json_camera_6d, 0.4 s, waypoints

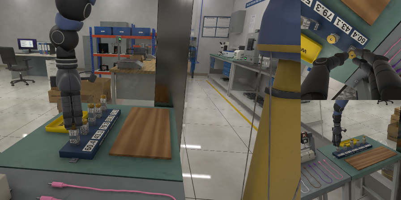R -257 71 612, -4 95 30, 45 28 -85, 11, tips 0 -17 176, 15 18 178, -15 15 178. Base. Camera 373, 3 -95 -31
{"arm": {"position": [-0.257, 0.071, 0.612], "rotation": [0.891, -0.103, 0.441, 0.452, 0.282, -0.846], "gripper": 0.011, "thumb": [0.000, -0.017, 0.176], "index": [0.015, 0.018, 0.178], "middle": [-0.015, 0.015, 0.178]}, "base": [0.000, 0.000, 0.000]}

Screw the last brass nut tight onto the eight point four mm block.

{"arm": {"position": [-0.254, 0.070, 0.617], "rotation": [0.924, 0.144, -0.354, -0.381, 0.270, -0.884], "gripper": 0.000, "thumb": [0.000, -0.006, 0.171], "index": [0.015, 0.007, 0.174], "middle": [-0.015, 0.005, 0.174]}, "base": [0.000, 0.000, 0.001]}
